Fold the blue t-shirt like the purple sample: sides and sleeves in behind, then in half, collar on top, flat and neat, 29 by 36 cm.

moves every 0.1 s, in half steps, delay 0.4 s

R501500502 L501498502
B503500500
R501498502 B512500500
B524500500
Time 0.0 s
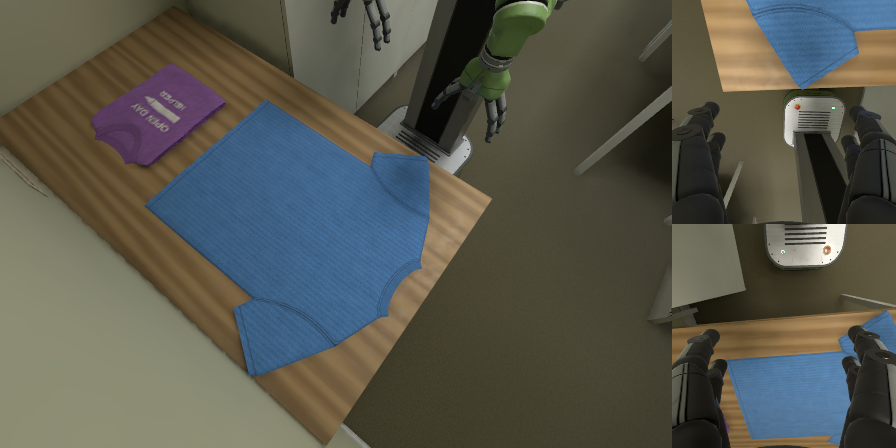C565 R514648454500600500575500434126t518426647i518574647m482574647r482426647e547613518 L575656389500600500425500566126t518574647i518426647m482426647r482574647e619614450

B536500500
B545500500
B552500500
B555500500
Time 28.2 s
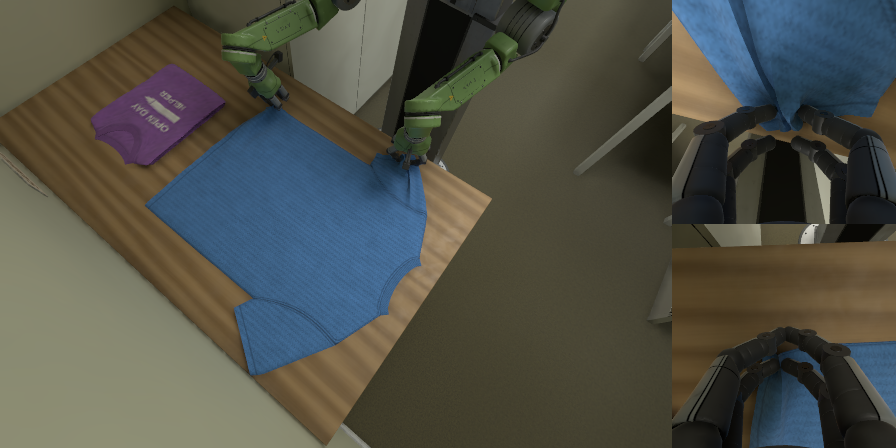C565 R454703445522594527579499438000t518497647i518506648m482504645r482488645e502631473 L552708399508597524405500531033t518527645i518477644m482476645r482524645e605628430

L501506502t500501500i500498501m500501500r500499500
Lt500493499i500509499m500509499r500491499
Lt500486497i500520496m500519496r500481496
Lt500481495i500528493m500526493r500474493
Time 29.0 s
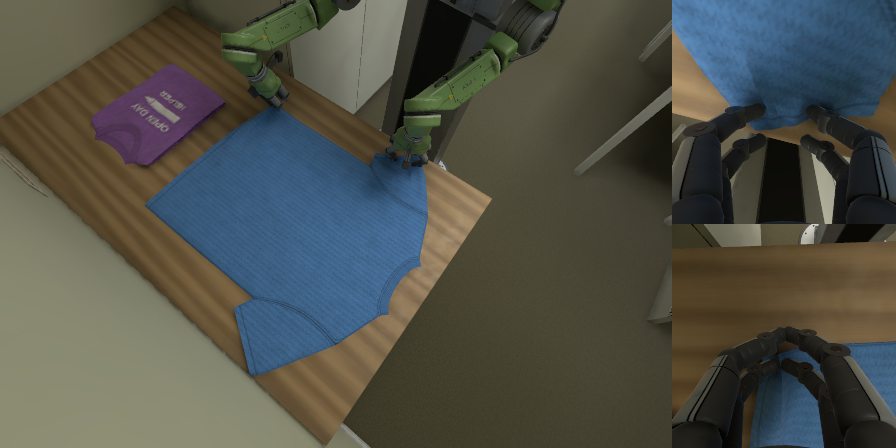C565 R454703445522594527579499438000t518497647i518506648m482504645r482488645e502631473 L551708399508597524405500531025t518523644i518482643m482482643r482518643e605628429

L501504502t500502502i500496503m500496503r500504503
Lt500502502
Lm500498501r500502501
Li500496503
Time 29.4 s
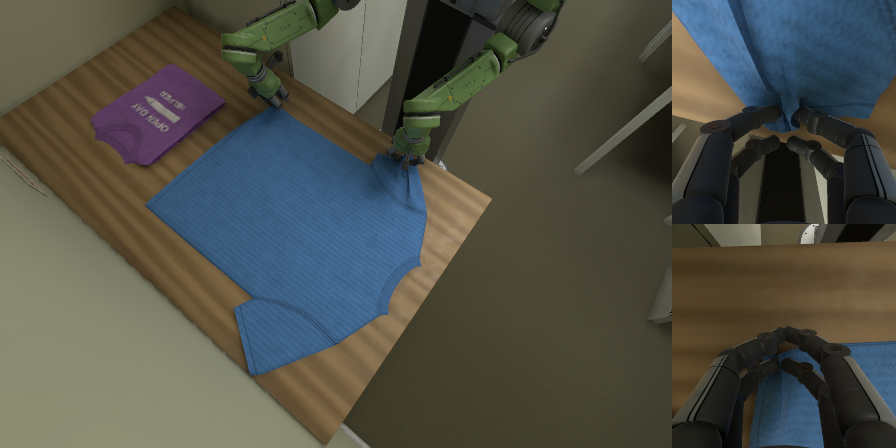C565 R454703445522594527579499438000t518497647i518506648m482504645r482488645e502631473 L551708399508597524405500531010t518515644i518489643m482487644r482513644e605628429

Lt500503502m500498501r500502501
Lt500506502i500492503m500495501r500505501
Lt500511502i500486503m500490501r500510501
Lt500514502i500482503m500488501r500512501
Lt501513502i500482502m500491500
L502506503t501511502i500483502
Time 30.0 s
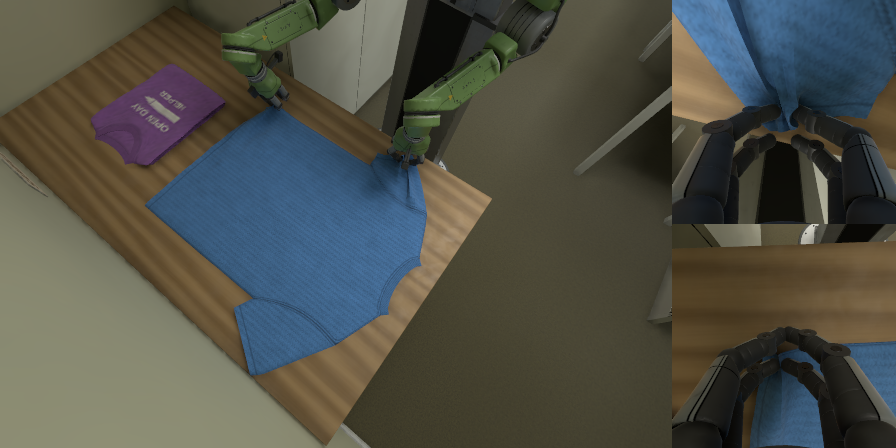C565 R454703445522594527579499438000t518497647i518506648m482504645r482488645e502631473 L551708399507597524405499531010t518515645i518489644m482483646r482517646e605628429

Lt501509502i500484503
L504506502t500509501i500486502
L504506502t500503501i500495502m500502500r500498500
Lt500492498i500509499m500511497r500489497
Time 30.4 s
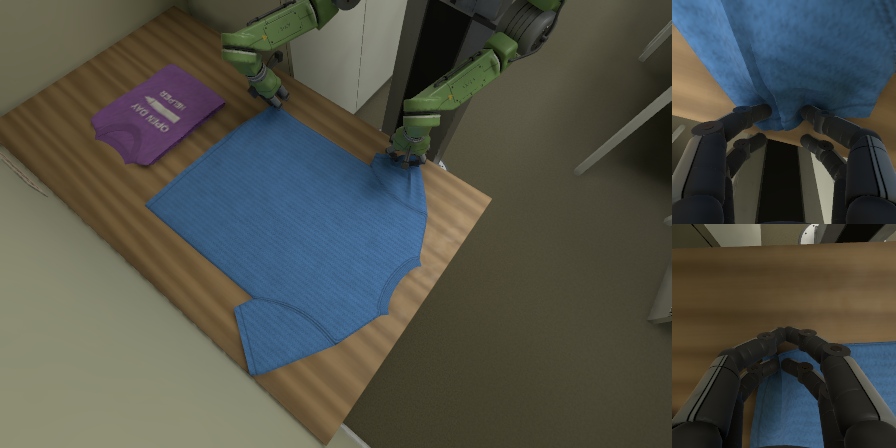C565 R454703445522594527579499438000t518497647i518506648m482504645r482488645e502631473 L551708399507597524405500531033t518526646i518476645m482472647r482528647e605628429

L502504503t500481495i500523494m500523492r500476492
Lt500472490i500537485m500534484r500465484
L501504502t500477491i500532486m500529486r500471486
L500502500t500490498i500513496m500512497r500488497
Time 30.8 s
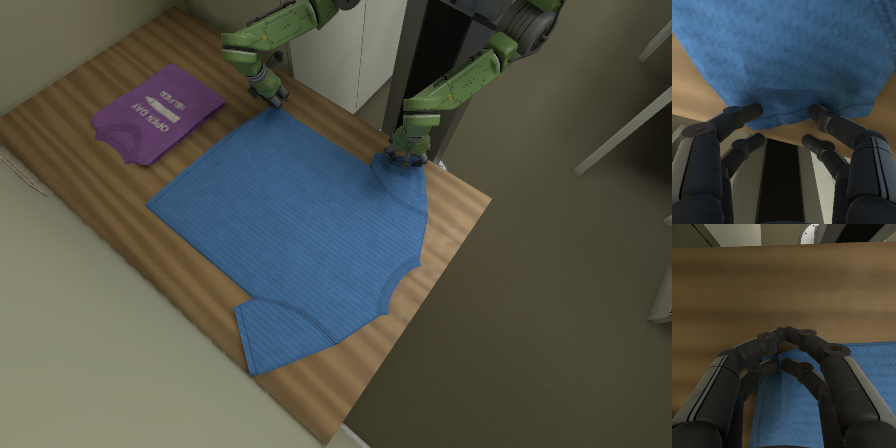C565 R454703445522594527579499438000t518497647i518506648m482504645r482488645e502631473 L551708399507597524405500531042t519529646i518471645m482474646r482526646e605628429

L500502500t500498502i500501503m500501503r500499503
L501504502t500504503i500493505m500493505r500507505
L501506502t500504503i500494504m500494504r500506504
hold
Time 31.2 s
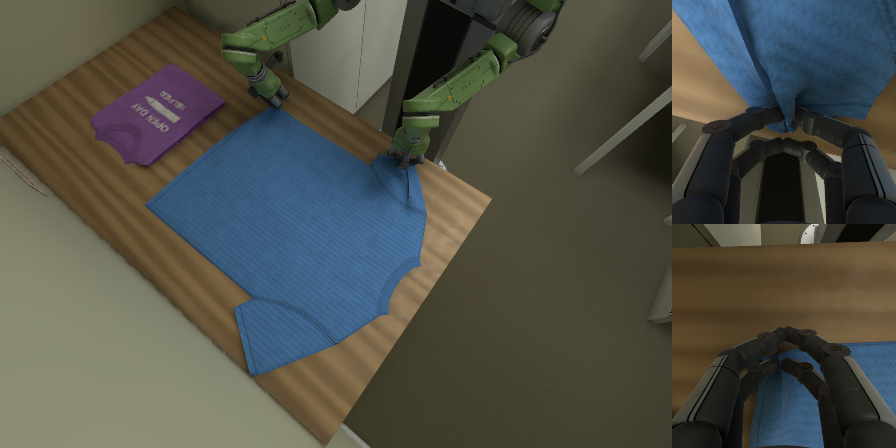C565 R454703445522594527579499438000t518497647i518506648m482504645r482488645e502631473 L551709399508597524405500531000t519510641i518494639m482494638r482505639e605628429

hold
Lt500506503i500493503m500496501r500504501
L502506503t500511503i500489503m500492501r500508501
Lt500513504i500486504m500490502r500511502
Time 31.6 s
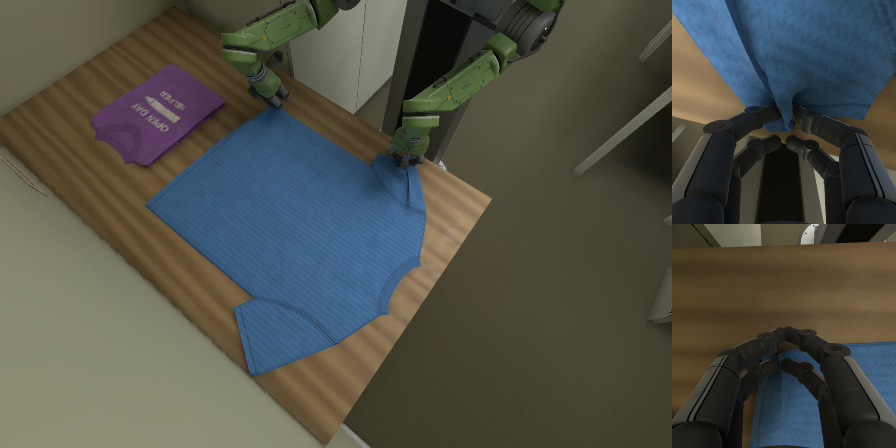C565 R454703445522594527579499438000t518497647i518506648m482504645r482488645e502631473 L551709399507597524405499531002t518510643i518491643m482488645r482511645e605628429

L502506503t500513503i500486504m500492501r500509501
Lt500513503i500486504m500495501
L504506502t500512503i500486504
L504506502t500511503i500486504
Lt500505502i500493503m500501500r500499500
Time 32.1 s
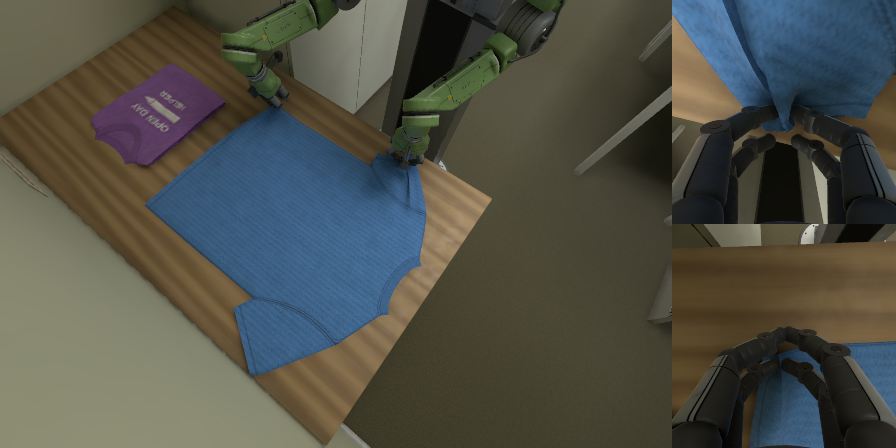C565 R454703445522594527579499438000t518497647i518506648m482504645r482488645e502631473 L550708399507597524405499531012t518515644i518486644m482480646r482519646e605628429

Lt500493498i500509498m500513496r500487496
L502508503t500482493i500524491m500526489r500474489
L502506503t500474489i500535483m500535482r500465482
Lt500478490i500529485m500527485r500473485
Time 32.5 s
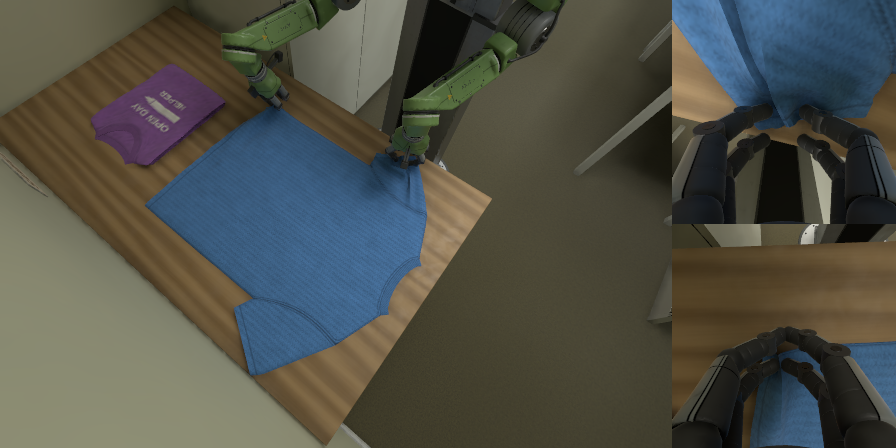C565 R454703445522594527579499438000t518497647i518506648m482504645r482488645e502631473 L550708399507597524405499531027t518523646i518480645m482477647r482523647e605628429

L501502502t500489497i500514495m500513495r500486495
Lt500495500i500506499m500505500r500495500
L501504502t500502502i500498502m500496503r500503503
L501506502i500498502m500497502r500503502
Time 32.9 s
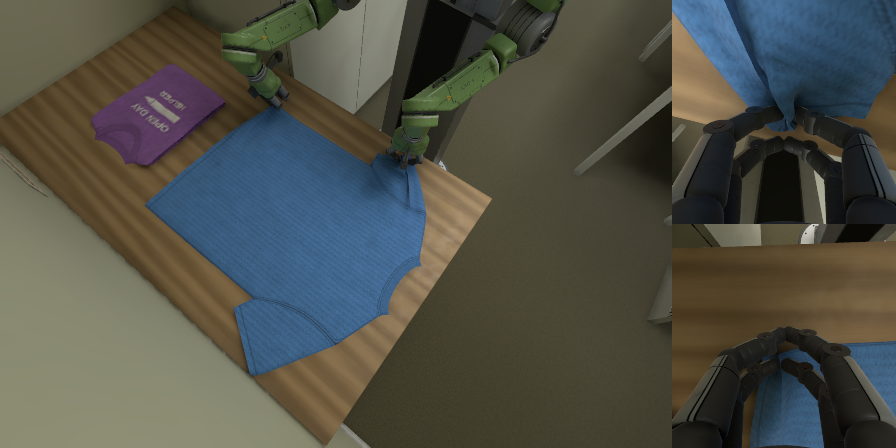C565 R454703445522594527579499438000t518497647i518506648m482504645r482488645e502631473 L550709399508597524405500531001t518511642i518495640m482495640r482506640e605628429

Lt500502502i500498502m500497502r500503502
Li500498502
Lt501503503i500496503m500497502r500503502
Lt501504503i500494503m500496502r500505502
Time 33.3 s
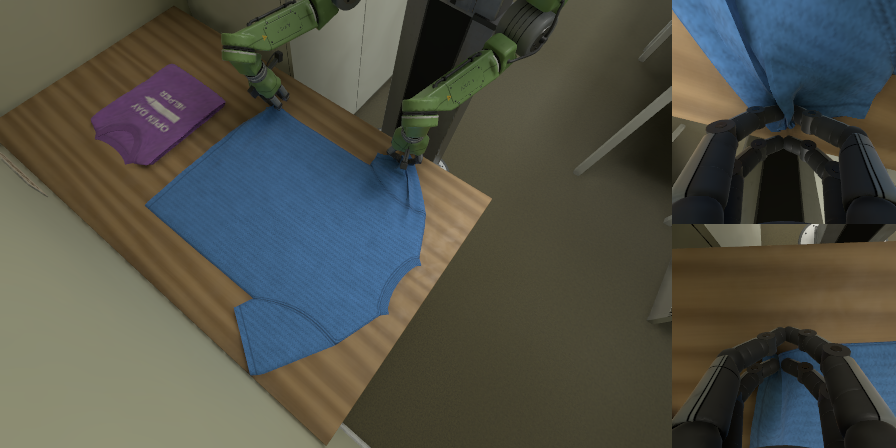C565 R454703445522594527579499438000t518497647i518506648m482504645r482488645e502631473 L550709399507597524405500531001t518510643i518493642m482493643r482507643e605628429

L501506502t501505503i500493504m500495502r500506502
L500506503t500502502i500497503m500501501r500499501
Lt500500502i500499503m500504501
L500508503t500499502r500495500
Lt500498502i500501502m500505500r500495500
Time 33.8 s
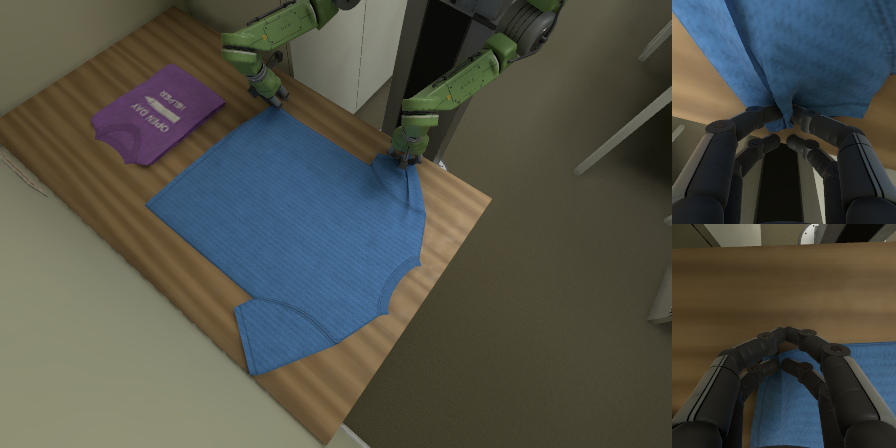C565 R454703445522594527579499438000t518497647i518506648m482504645r482488645e502631473 L550708399507597524405499531002t518510644i518492644m482488646r482512646e605628429

L502506503t500498501i500497501m500506499r500495500
Lt500497501m500506500r500495500
Lt500495500m500505500r500495500
Li500498501m500506499r500494499
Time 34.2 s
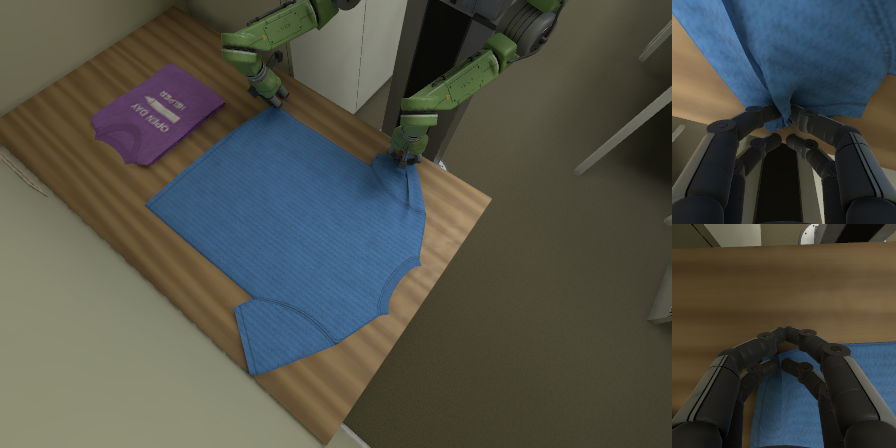C565 R454703445522594527579499438000t518497647i518506648m482504645r482488645e502631473 L549708399507597524405500531001t518508646i518491645m482491647r482509647e605628428

L505506504t501495500i500498501m500506499r500493499
Lt501493497i500509497m500514494r500487494
Lt500481489i500526487m500530482r500471482
Lt500472481i500540474m500543467r500458468
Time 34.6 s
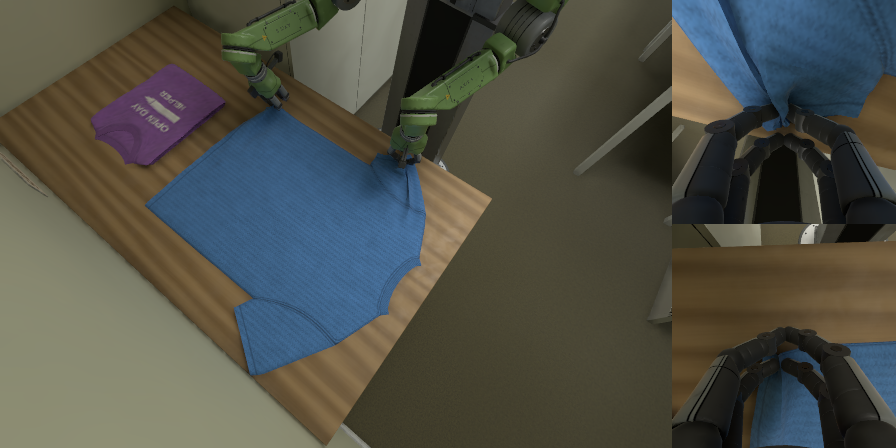C565 R454703445522594527579499438000t518497647i518506648m482504645r482488645e502631473 L549708399507597524405499531001t518506647i518488646m482494648r482507648e605628428

Lt500470479i500542471m500544464r500457465
Li500542472r500457466
hold
hold
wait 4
